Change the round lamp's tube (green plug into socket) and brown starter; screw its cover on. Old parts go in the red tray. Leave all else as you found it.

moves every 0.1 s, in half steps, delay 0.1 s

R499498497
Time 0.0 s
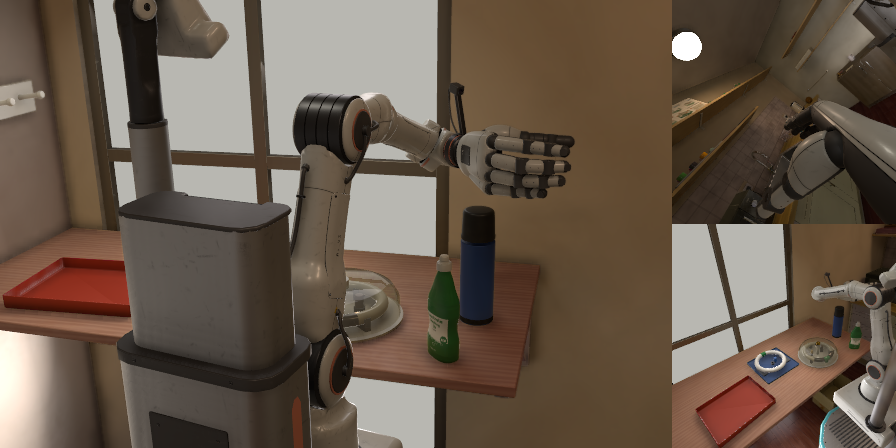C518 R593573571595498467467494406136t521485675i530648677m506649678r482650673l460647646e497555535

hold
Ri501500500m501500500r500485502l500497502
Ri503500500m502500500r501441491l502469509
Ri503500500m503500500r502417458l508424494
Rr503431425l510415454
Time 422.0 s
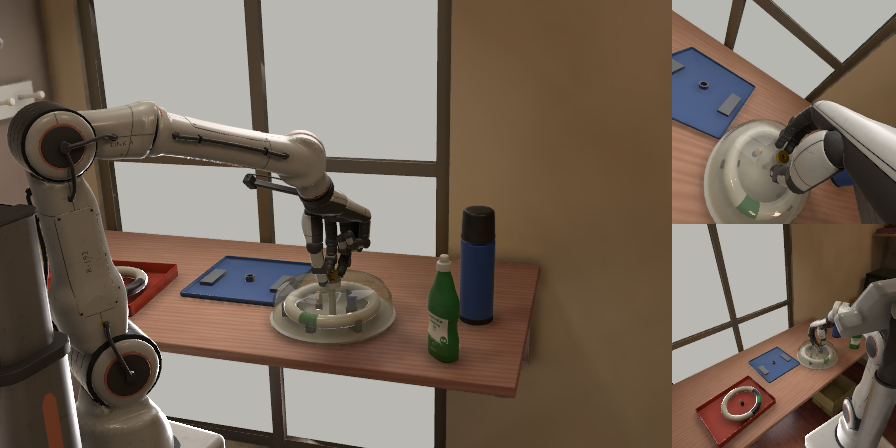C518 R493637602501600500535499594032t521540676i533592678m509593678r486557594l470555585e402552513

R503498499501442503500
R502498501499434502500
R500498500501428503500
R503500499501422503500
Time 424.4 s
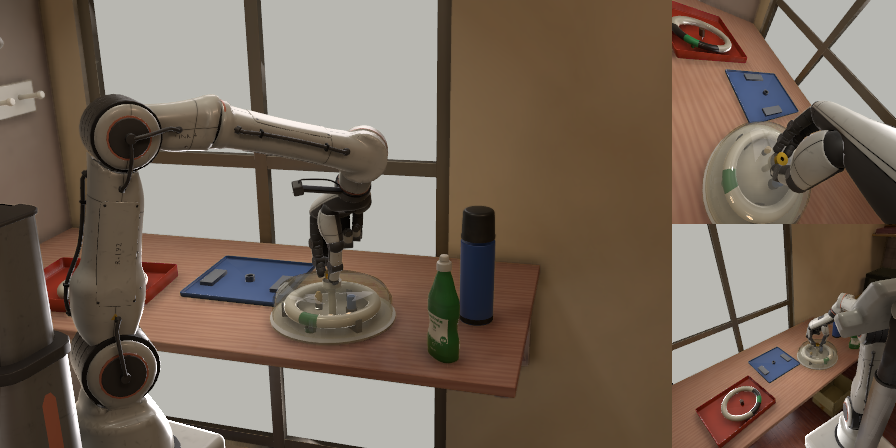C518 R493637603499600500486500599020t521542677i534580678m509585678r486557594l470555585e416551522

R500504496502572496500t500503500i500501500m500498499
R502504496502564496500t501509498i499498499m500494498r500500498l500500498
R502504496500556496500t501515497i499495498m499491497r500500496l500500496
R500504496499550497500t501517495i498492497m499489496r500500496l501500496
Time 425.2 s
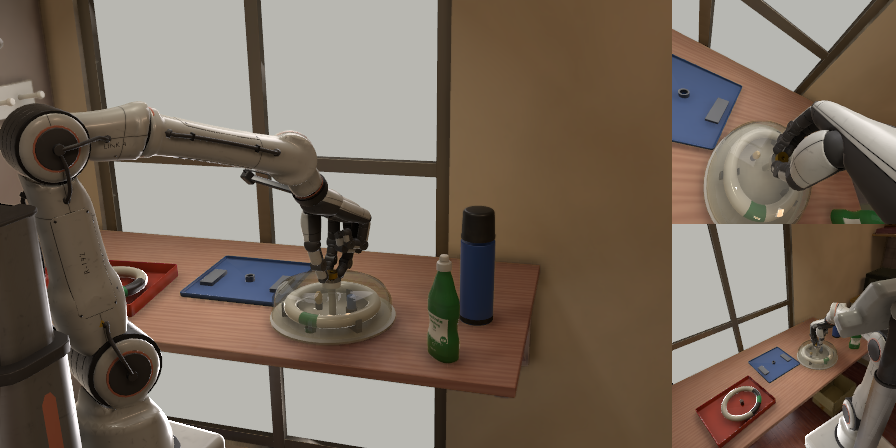C518 R493637603500600502565499576014t523547676i534579678m509586678r486557586l470557578e398552509

R500504494498544499500t499514496r499501496l500501497
R499504493496544498500
R499504493496546498500r499501497l500501497
R500504496498546499500
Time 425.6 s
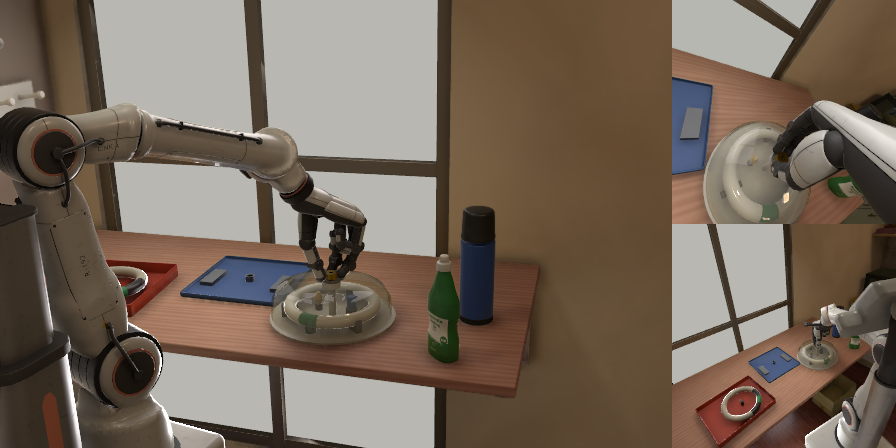C518 R493637603501600502586498551014t522547676i534579678m510586678r486558582l470558574e398553506

R499504497497548501500
R499504497497552501500r500502498l500501499
R501504498498564499500
R501502498498576499500
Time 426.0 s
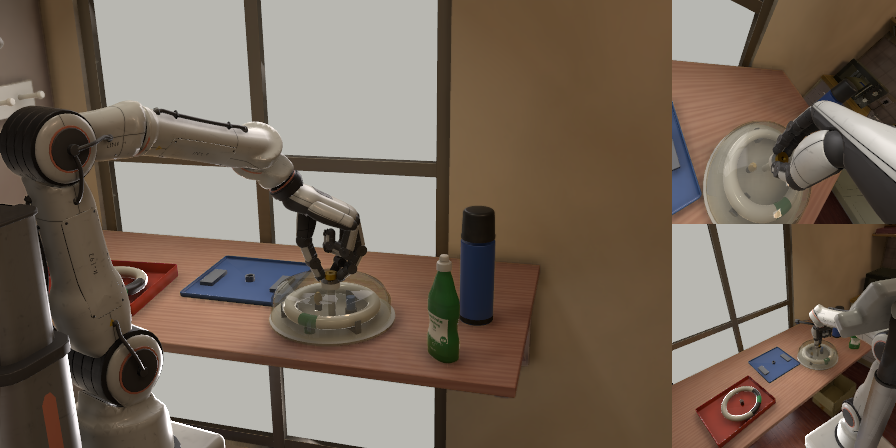C518 R493637603501600503599498513014t522546676i533578678m510585678r486559580l469559572e402552509

R501502498497586501500r499502499
R500502500497594501500
R500500500497600501500
R497500501499602502500
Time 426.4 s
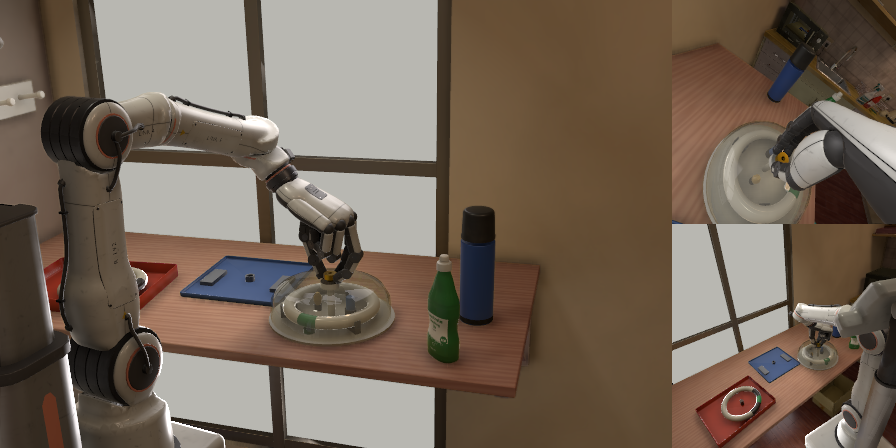C518 R494637602503600502585499447014t521546676i533578678m510586679r485561579l469559572e413552525

R497500501499602502500
R498500504499600502500
R498500504499572502500
hold
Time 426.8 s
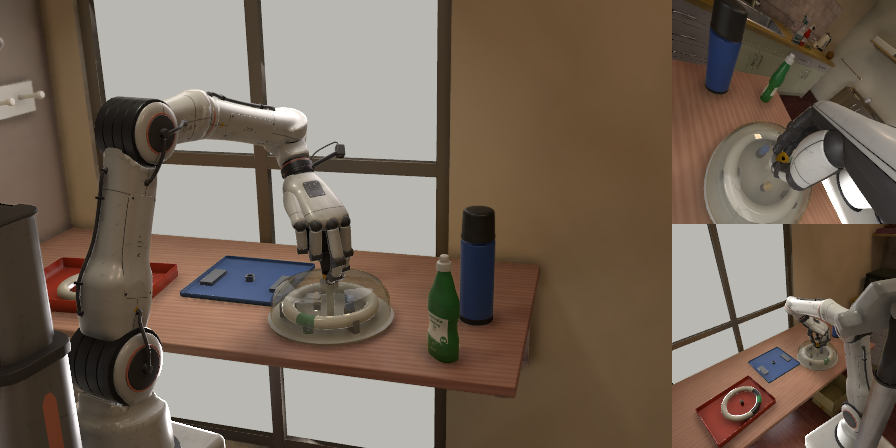C518 R494638602503600501534500406014t521547676i533578678m509586679r485561579l469559572e424556543

R497500501501506503500
hold
hold
Rt501514496i499494498m499489496
Rt500506498i500497499m500495498
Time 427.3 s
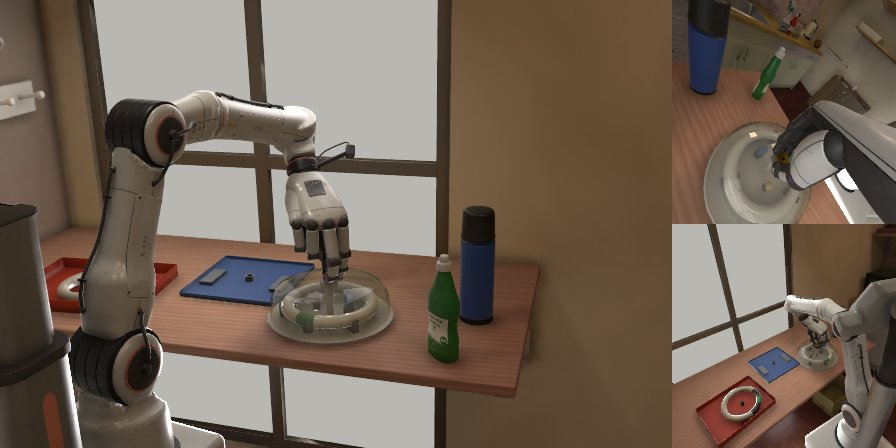C518 R493638603502600501531500405014t521546676i533578678m509586679r485561579l469559572e425557544

R496498498500498500500t500499500i500501500m500501500
R495498496500492500500
R495498496500458500500t500499500i499502500m500502500
R497498497499422502500t499498500i500502500m500503500
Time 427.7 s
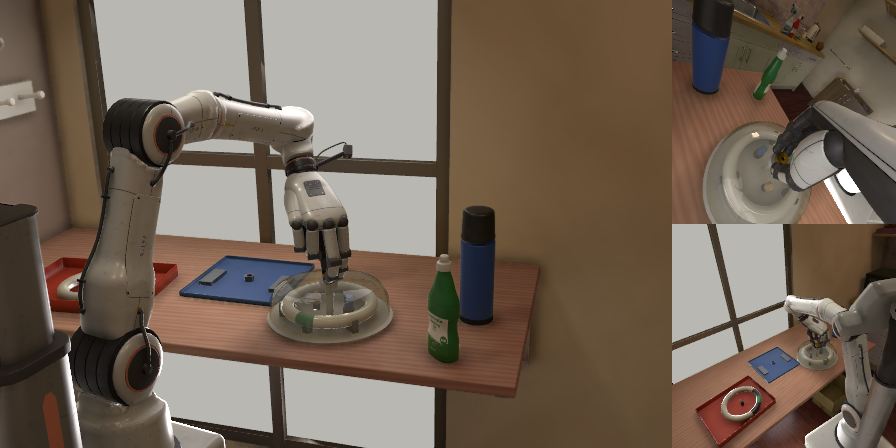C518 R493638603502600501544500410018t522544676i533580678m509587678r485561579l469559572e422555541

R495500496499404502500t499497500i500504500m500505500
R498500495500400500500t499493500i500513500m500507500r500498506l501498505
R497498497503398499500t499493500m500504500r500498505l500498504
R497498497503400499500t500497500i500508500r500497509l501497508
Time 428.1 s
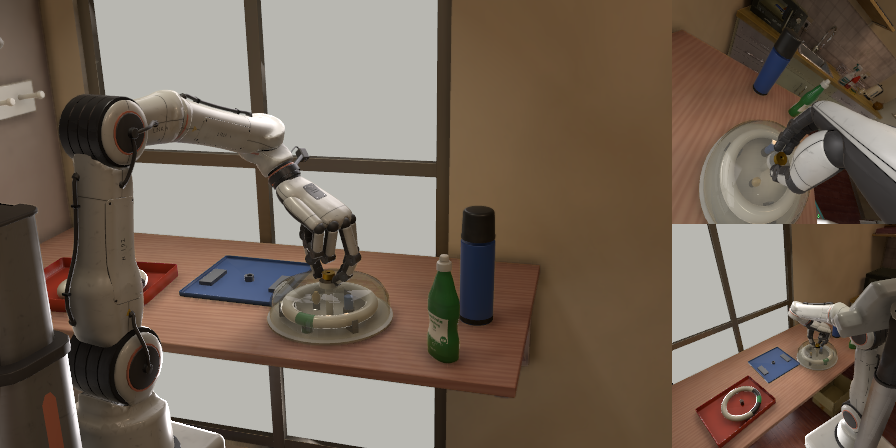C518 R493638602501600501593500462034t521537677i533591678m509594678r485559584l469558576e411551521

R497498497503408499500t500502500r500500506l500500505
R499498497503418499500r500500505l500501504
R499498497503428499500r500500503l501500502
R499498497503440499500t500501500r500500503l501500502
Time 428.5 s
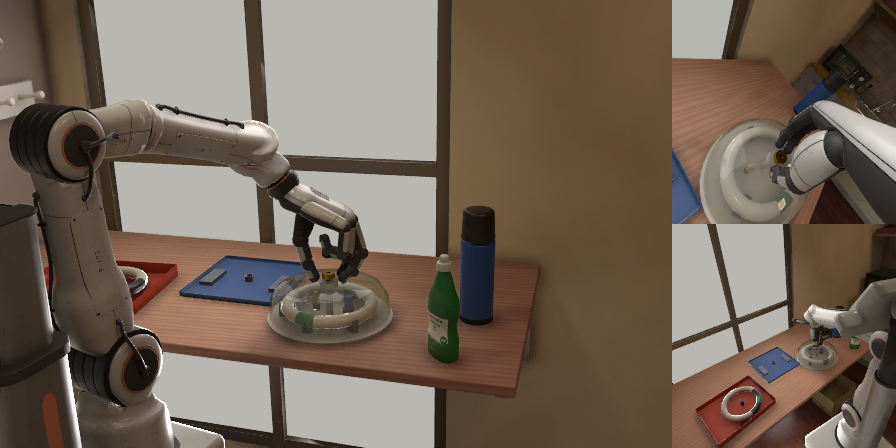C518 R492638602500600500597500524033t521539677i533593678m509594678r485558591l469557582e401552507

R501498498503450499500r500500502
R501498498502454501500r500499502l501499502
R501498498502454501500
R503498499502454501500
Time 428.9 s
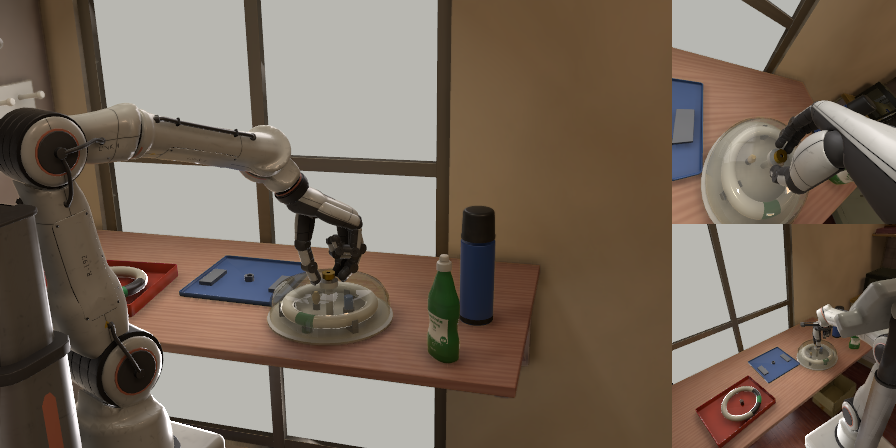C518 R492638602500600500582500557033t521539677i533593678m509594678r486557593l470556584e397553506

R503498499502456501500
R502498501502458501500
R500500500502456501500
R501500498502454501500
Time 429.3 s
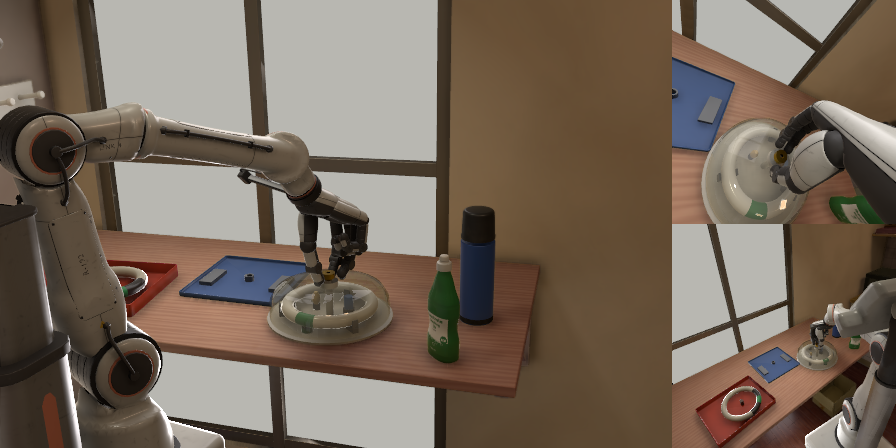C518 R492638602500600500559500581033t521539677i533593678m509594678r486557594l470556584e398552509

R503498499504452502500
R502498501504452502500
R500498500502452501500
R501498498502444501500
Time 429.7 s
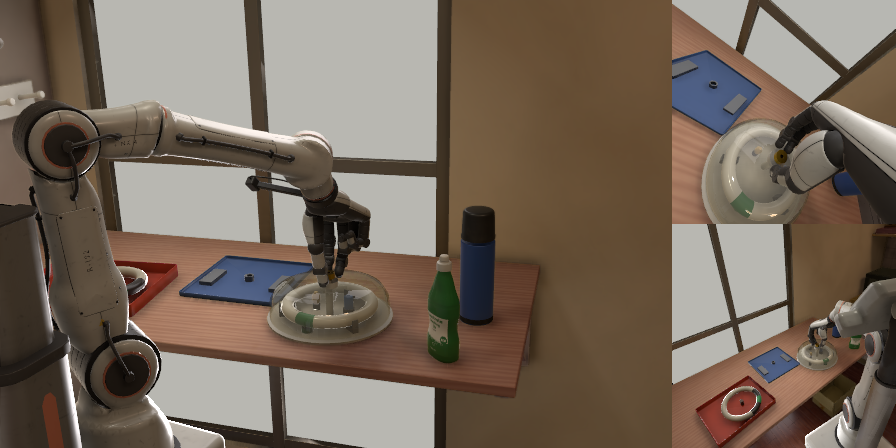C518 R493637602501600501527499596033t521539677i533593678m509594678r486557594l470556584e403552514

R503498499501434503500
R502498501499428502500
R502498501499420502500
R502500501499412502500
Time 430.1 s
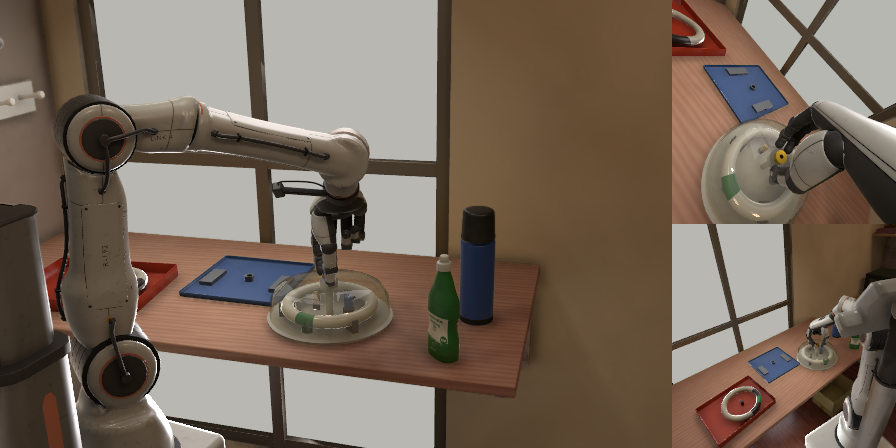C518 R493637602502600501474500597033t521539677i533593678m509594678r486557594l470556584e417552522

R503500499498406504500
R503500499498402504500
R502500501498428504500
R501500503497468503500
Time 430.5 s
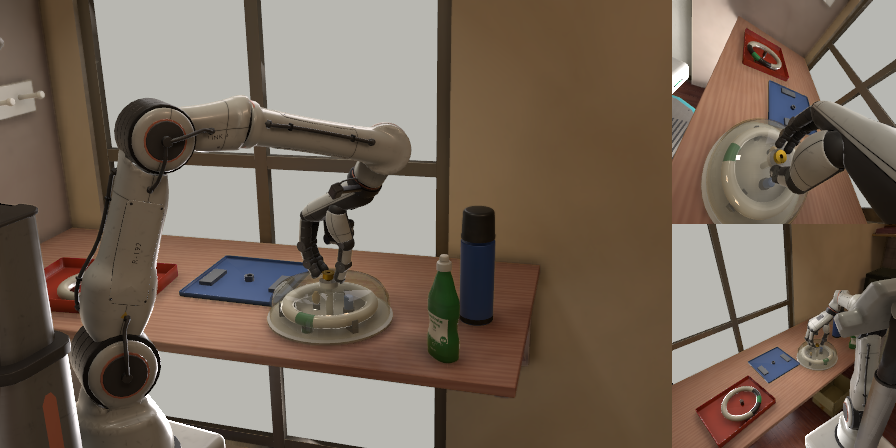C518 R493637602502600501421501561033t521539677i533593678m509594678r486557594l470556584e434556533

R500498500497492503500
hold
R499500497
Rm499498499
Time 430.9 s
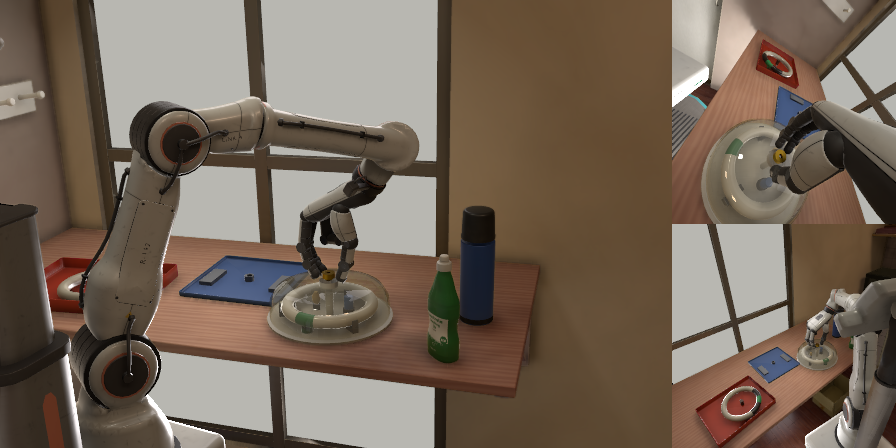C518 R493638602501600500419500558033t521539677i533593678m509594678r486557594l470556584e436557534

Rt500505500i500496500m499494499
R498498499500502500500
Rt500505500i500496500m500495500
Rt500504500i500496500m500496500
R499500497500502500500t500504500i500496500m500496500
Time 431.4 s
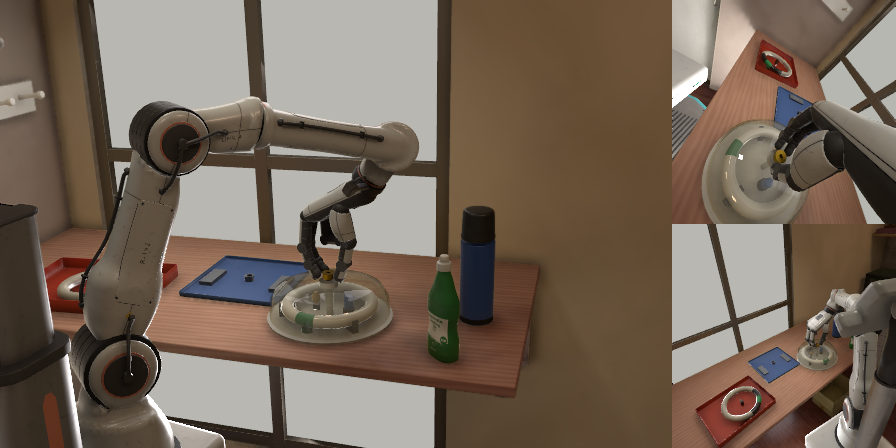C518 R493637602500600500419500559022t522545677i533589678m509587678r486557594l470556584e436557534

Rt500504500i500496500m500496500
R498500499500526500500t500499500i500495500m500501500
R498500499500564500500t500505499i500498500m500498499
R499500497501588498500t501512497i499497499m500496498r500501496l500500497
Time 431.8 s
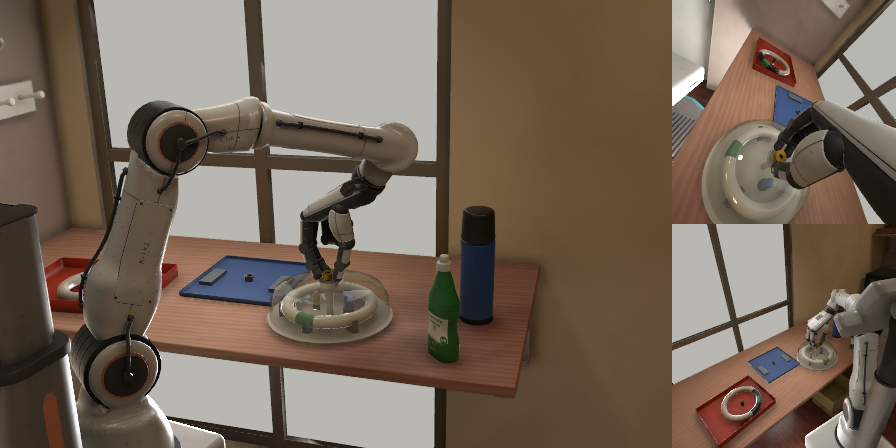C518 R493638602500600499428500570018t521545677i534585678m509585678r486557594l470556584e431555531

R499500497501594498500t502519494i498495497m500492497r500500496l501500496
R496500498502590496500i498493497r500500496l501501496
R498500499502582496500t502518494i499492497m500492497r500500496l501501496
R498500499502576496500i499492498r500501496
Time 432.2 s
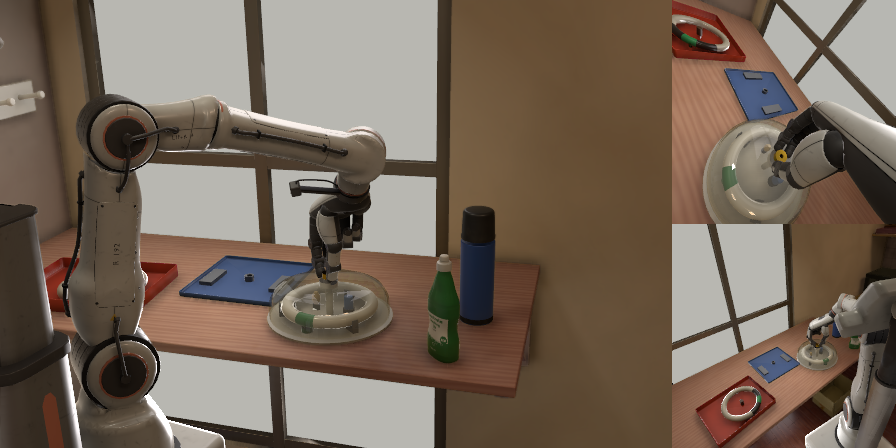C518 R493637602499600499488501599015t521548676i533585677m509584677r486557589l470556580e413551520

R498500499502568496500r500501496l501501497
R498500499502558496500r500501496l500501497
R498502499502552496500
R498502499499550497500t503518495r500501496l500501497
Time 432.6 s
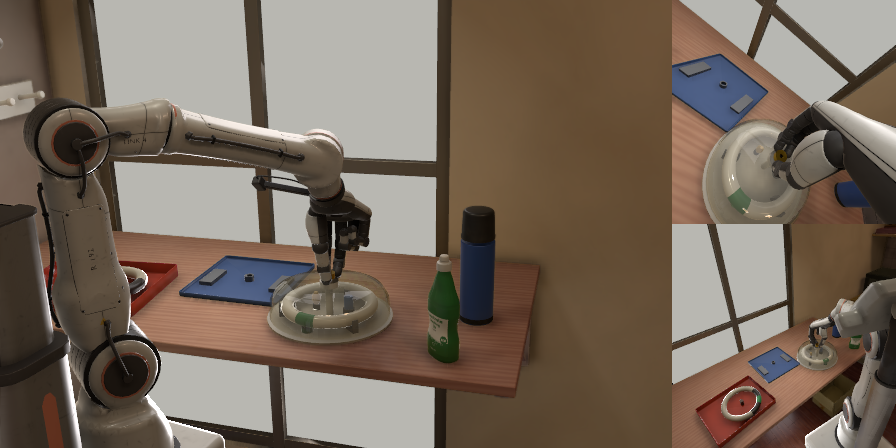C518 R493637602499600501535500594015t521548676i534585678m509584677r486558584l470558576e401552513

R498502499499548497500
R500502500499546497500
R500502500499544497500r499502498l500501498
R500504500499544497500
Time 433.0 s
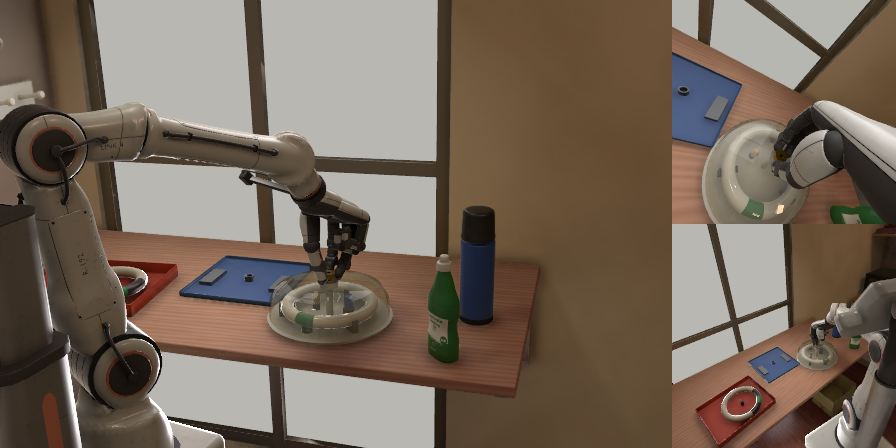C518 R493637602500600501566499576015t522548676i534585678m509584677r486559581l469559573e397553508

R500504500498544499500
R500502500498544499500
R502502501498544499500
R503502499498546499500
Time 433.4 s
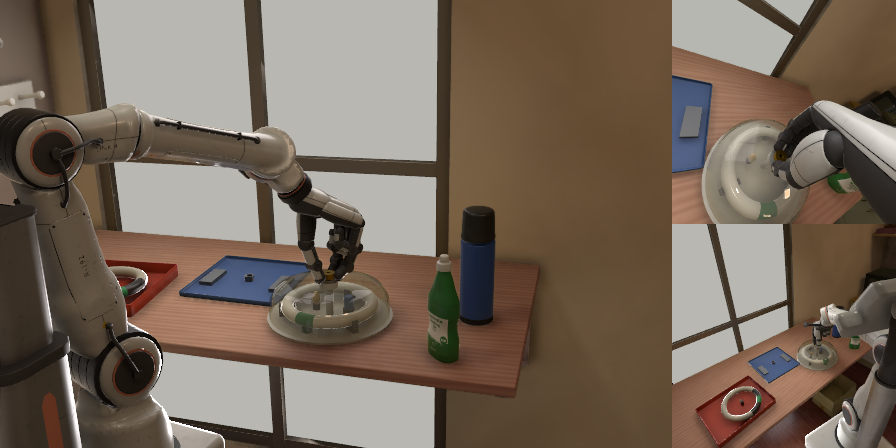C518 R492637602500600502587499550015t522548677i534585678m509584677r485560580l469560572e398553506

R503502499498548499500
R503502499497558497500
R503502499497572497500
R504500500498582499500
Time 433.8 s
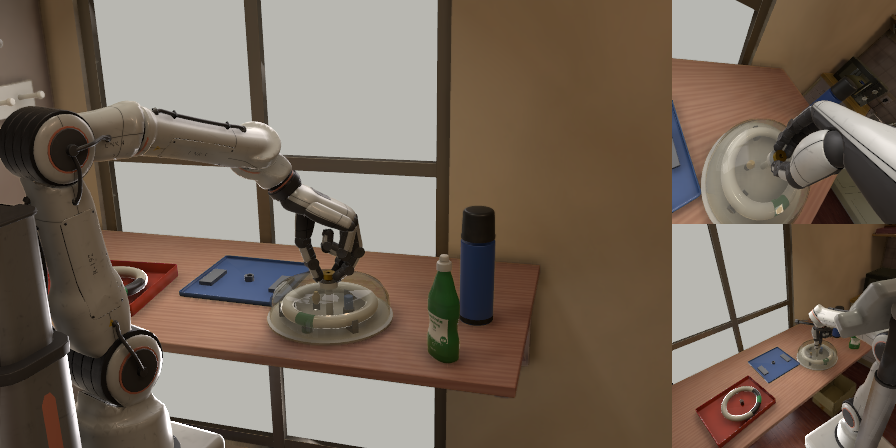C518 R492637602501600502599499512015t522548677i534585678m509583677r485560580l469560572e403552509

R506500500498592499500
R506500500498598499500
R504498500496600500500t501519494m499495498
R504498500497602501500
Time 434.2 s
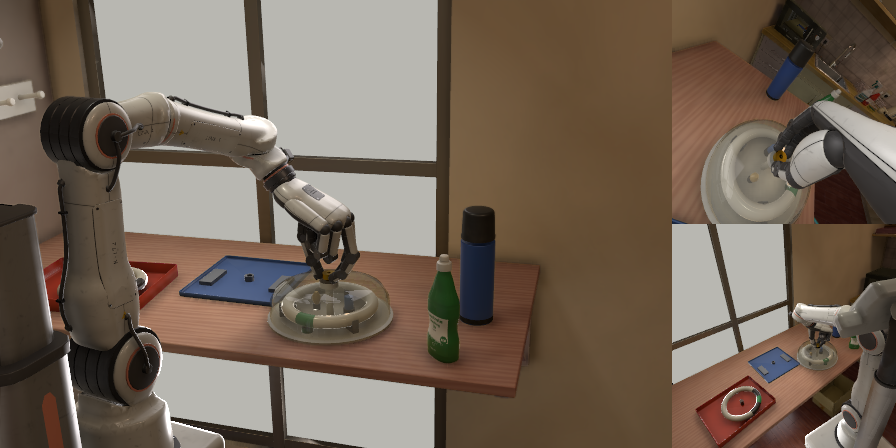C518 R492637602502600503584500446015t522547677i534584678m509583677r485560580l469560572e414552528

R504498502497602501500
R504498500497586501500
R504498500497546501500
R503498499499514502500
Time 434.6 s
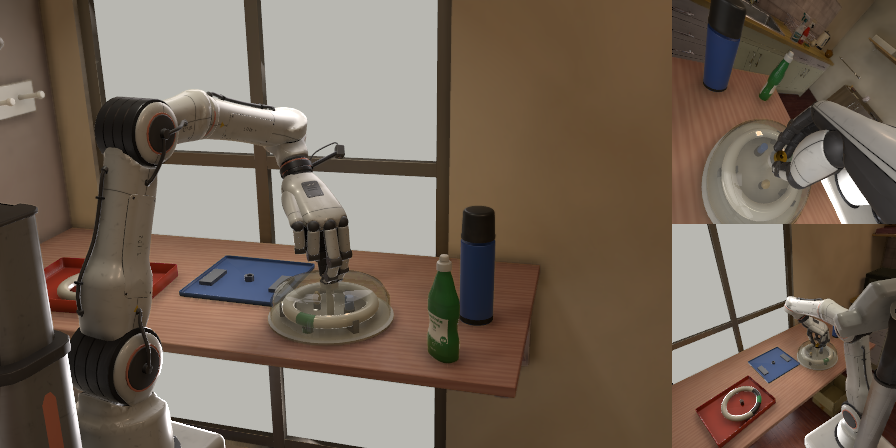C518 R492638603502600501533500406015t520548677i533584678m508584678r485560580l469560572e424556544

hold
hold
R502498496t503511497i499496498m500495498
Rt500502500i500499500m500499500
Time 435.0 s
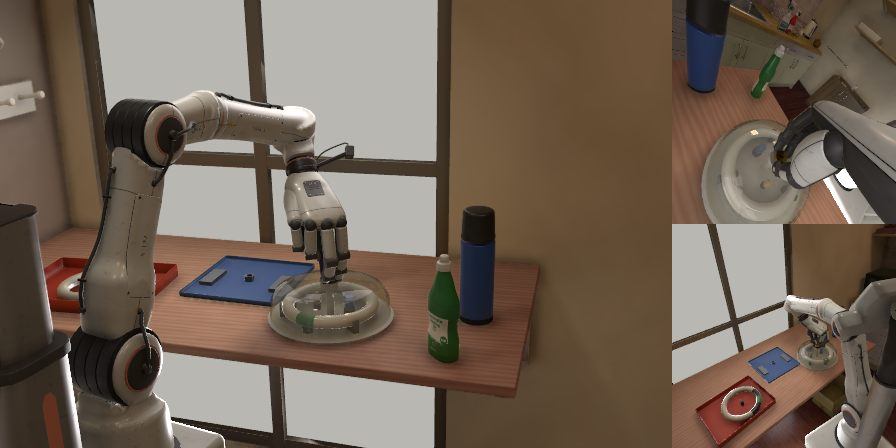C518 R492638603501600501531500405015t520548676i534584678m508584678r485560580l469560572e425557544

R499498497500498500500t500499500i500501500m500501500
R497498497500492500500t500499500i500501500m500502500
R497498497500458500500t500499500i500502500m500503500
R499498497500422500500t500498500i500503500m500503500
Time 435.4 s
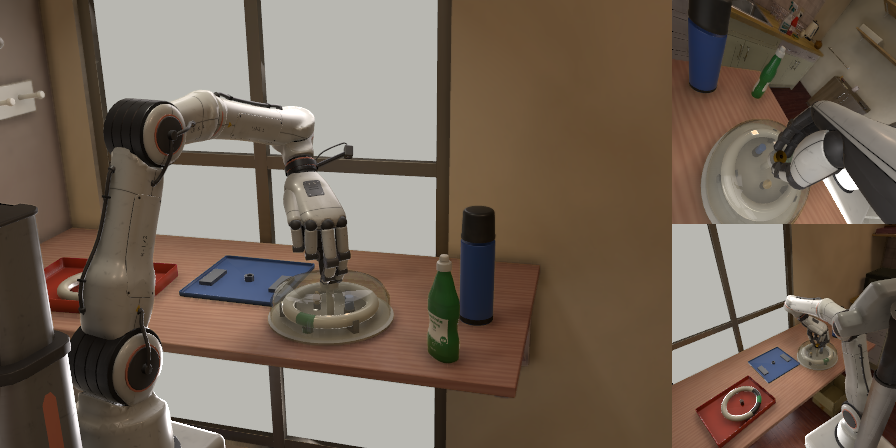C518 R492638602501600500537500407019t520545677i534586678m508585678r485560580l469560572e422555541

R497498497500404500500t500494499i500507500m500508500r500499502l501498503
R497500497500400500500t500494499r500499505l500498505
R497500497502398501500t501496499m501505500r501496507l501497508
R497498497502400501500t501499500r500498508l501498507
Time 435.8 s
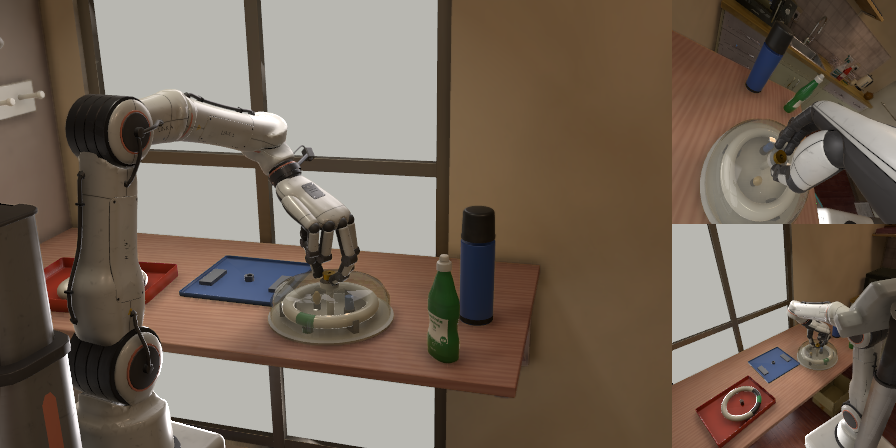C518 R492638602500600500589500454032t520540676i534593678m508593678r486559583l469558576e411551522

R497498497503408499500r500500505l501500504
R499498497503414499500r500501505l501500502
R498498499503426499500r500500503l501500502
R499498497504440500500r500500503l500500502
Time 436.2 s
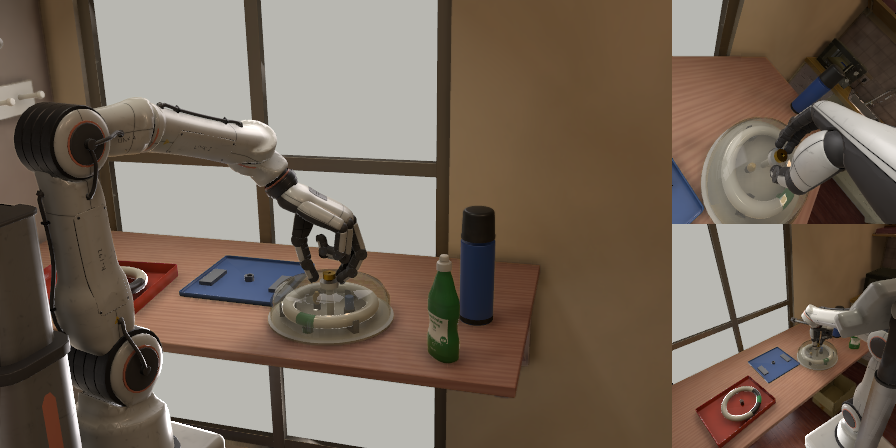C518 R492638602500600499598500519033t521539676i534593678m509593678r486558591l470556582e401552507

R501498498504450502500r500499502l500500502
R501498498502454501500l500499502
R500498500503454499500l501499501
R501498498504454500500
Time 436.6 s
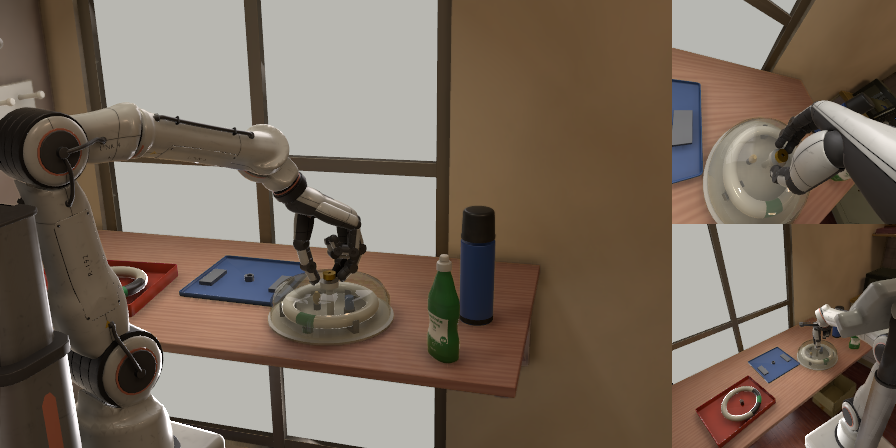C518 R492638602500600499584500555033t521539676i534593678m509593678r486557594l469555584e397553506

R501498498504456502500
R503498499502458501500
R502498501502456501500
R500498500502454501500
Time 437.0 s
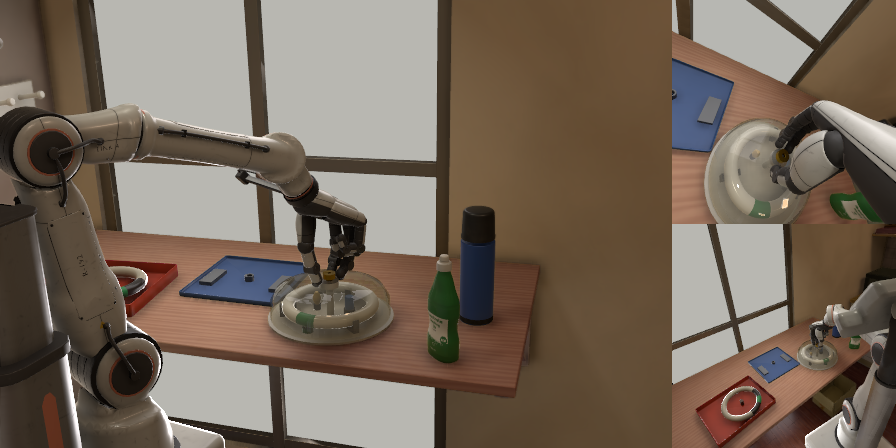C518 R492638602501600500561499579033t521539676i534593678m509593678r486557594l470555584e397552509

R500498500501452503500
R502498501501450503500
R502498501502450501500
R501498498501444503500
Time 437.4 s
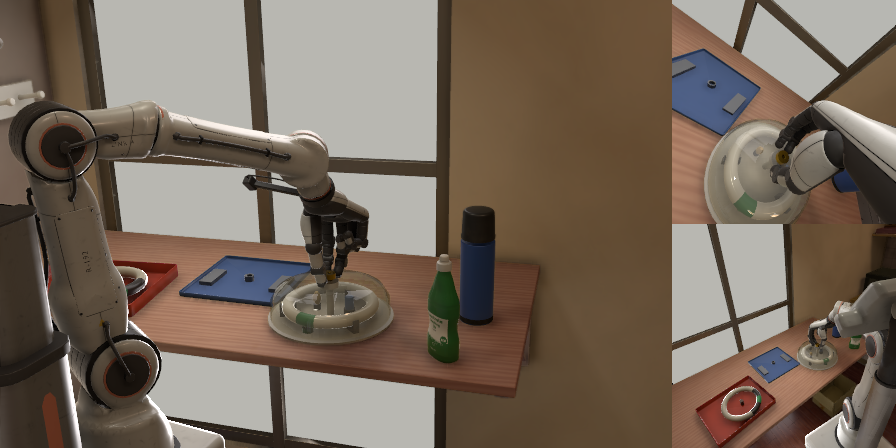C518 R492638602501600500529500596033t521539676i534593678m509593678r486557594l470555584e403551514

R500498500501436503500
R502500501501430503500
R502500501500422504500
R503500499498412504500
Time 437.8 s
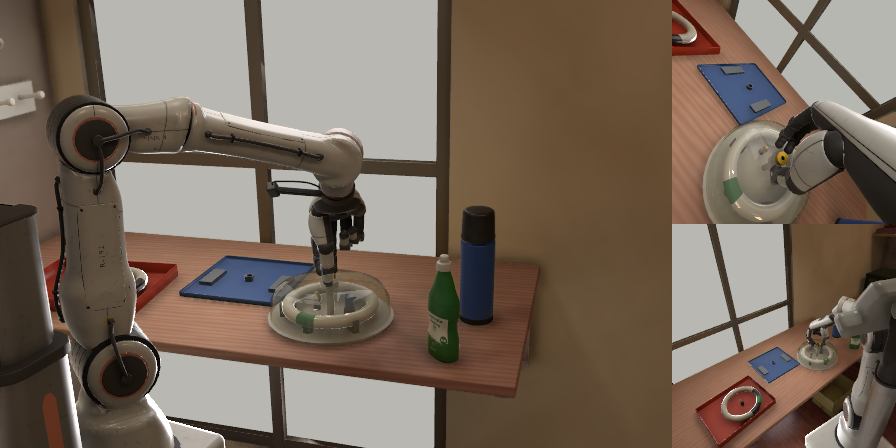C518 R492637602502600501480500598033t521539676i534593678m509593678r486557594l470555584e417552523

R503498499498408504500
R500498500498404504500
R502500501498430504500
R502500501497470503500
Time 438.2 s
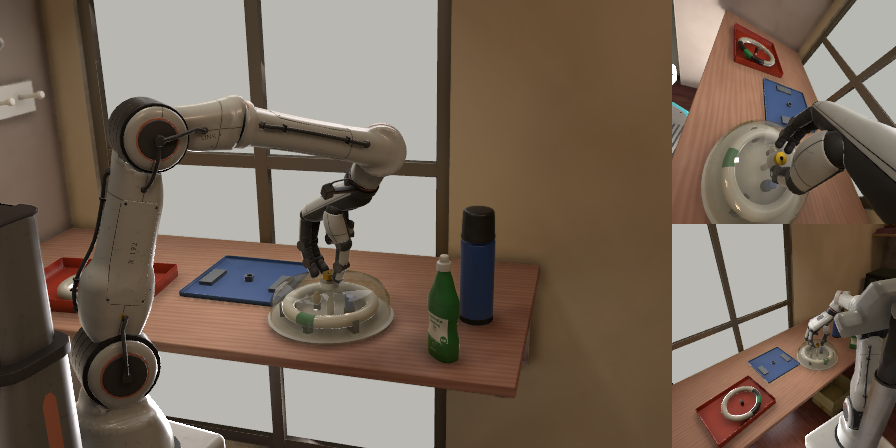C518 R492637602502600501423501564033t521539676i534593678m509593678r486557594l470555584e434556533

R498500499497494503500
hold
hold
hold
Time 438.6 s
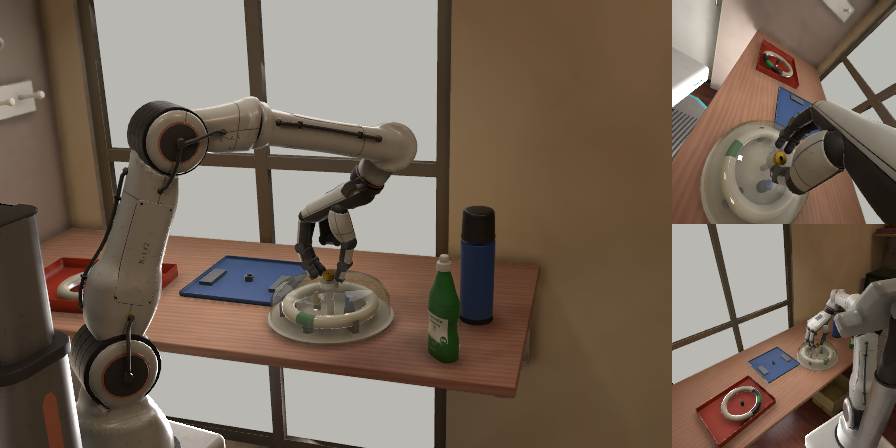C518 R492638602501600500419501558033t521539676i534593678m509593678r486557594l470555584e435557534

Rt500503500i500497500m500497500
Rt500504500i500496500m500496500
Rt500504500i500496500m500496500
Rt500503500i500495500m500496500
Rt500499500i500496500m500496500
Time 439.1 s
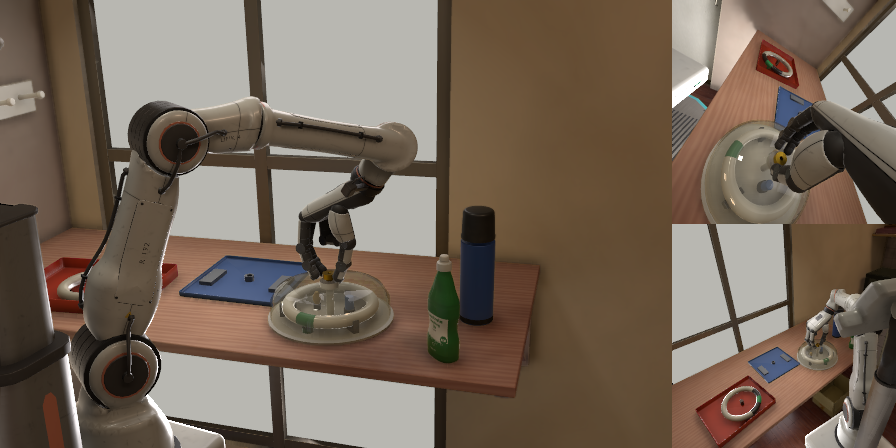C518 R492638602501600500419501559025t521543676i534589678m509589678r486557594l470555584e435557534

Rt500498500i500495500m500496500
Ri500495500m500496500
Ri500495500m500496500
Ri500495500m500495500
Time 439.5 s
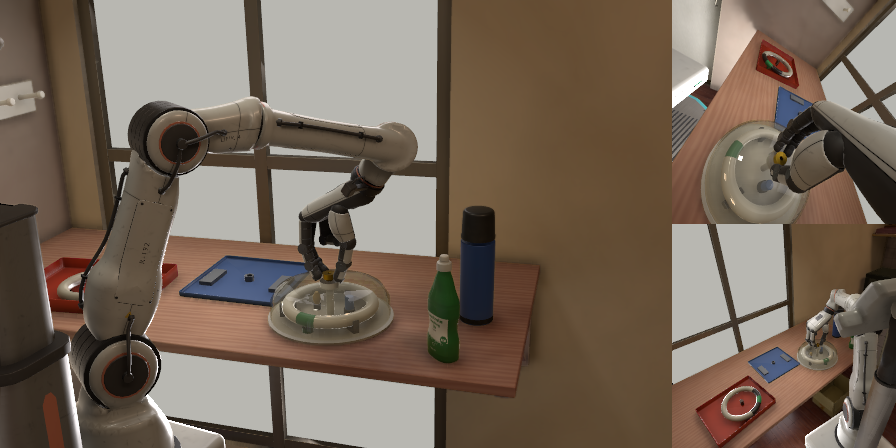C518 R492638602500600500419500559021t521541676i534583678m509584678r486557594l470555584e435557534

Ri500495500m500495500
Rt500504499i499499499m500499499
Rt501513497i499496497m499496497r500501497l500501498
Rt502520495i498492497m499492496r500500496l501500496
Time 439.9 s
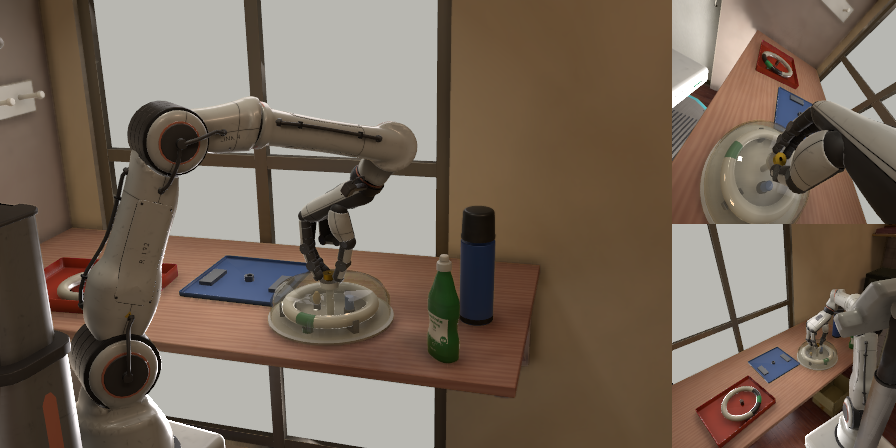C518 R492638602500600500419500558018t521542676i534580678m509582678r486557594l470555584e435557534

R501498498t502521494i498489496m499490495r500500496l501501496
Rr500500496l501501496
Rt502520494i498488496m500489496r500500496l501501496
Rr500501496
